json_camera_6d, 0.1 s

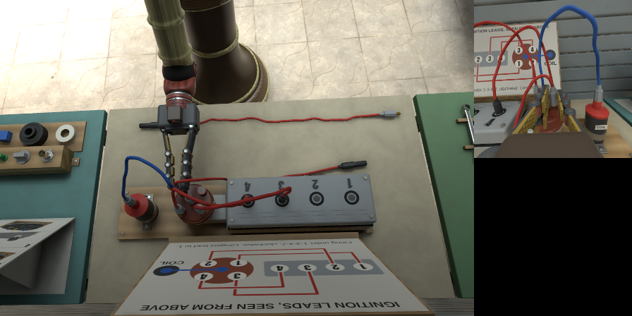R -133 51 746, 3 96 -27, -100 5 7, 17. Camera 882, -7 -34 -94
{"arm": {"position": [-0.133, 0.051, 0.746], "rotation": [-0.082, -0.266, -0.961, -0.996, 0.050, 0.071], "gripper": 0.017}}

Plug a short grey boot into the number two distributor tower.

{"arm": {"position": [-0.132, 0.054, 0.756], "rotation": [-0.083, -0.264, -0.961, -0.996, 0.051, 0.072], "gripper": 0.000}}
